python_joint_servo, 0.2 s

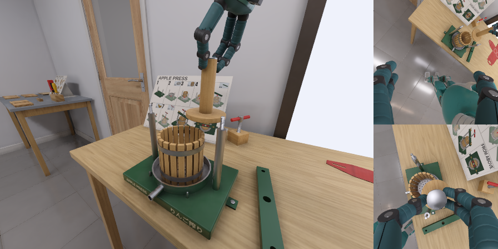R joints 95 46 -58 96 88 -82 111, 512 -18 299, 27 31 -91, 76 -65 0, 23, tips 0 -20 145, 12 20 146, -12 20 146. L joints 90 133 -45 109 -40 95 -68, 251 413 485, 37 -30 -88, 3 -94 33, 126, tips 0 75 145, 12 -74 147, -12 -74 147. Torso joints 483. Base. Head 4 21. Camera 201 7 278, 93 7 -36, 8 -100 0
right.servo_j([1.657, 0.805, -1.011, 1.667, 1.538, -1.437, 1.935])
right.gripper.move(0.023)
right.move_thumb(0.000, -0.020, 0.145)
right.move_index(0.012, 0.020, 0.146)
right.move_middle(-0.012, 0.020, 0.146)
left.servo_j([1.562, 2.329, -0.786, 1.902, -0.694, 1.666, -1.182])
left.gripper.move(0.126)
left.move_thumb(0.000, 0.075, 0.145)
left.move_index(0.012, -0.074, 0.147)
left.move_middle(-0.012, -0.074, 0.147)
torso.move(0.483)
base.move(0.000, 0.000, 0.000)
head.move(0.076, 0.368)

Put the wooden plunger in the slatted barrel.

right.servo_j([1.704, 0.720, -1.022, 1.643, 1.526, -1.447, 1.989])
right.gripper.move(0.008)
right.move_thumb(0.000, -0.003, 0.138)
right.move_index(0.012, 0.006, 0.141)
right.move_middle(-0.012, 0.005, 0.141)
left.servo_j([1.565, 2.332, -0.784, 1.903, -0.692, 1.667, -1.182])
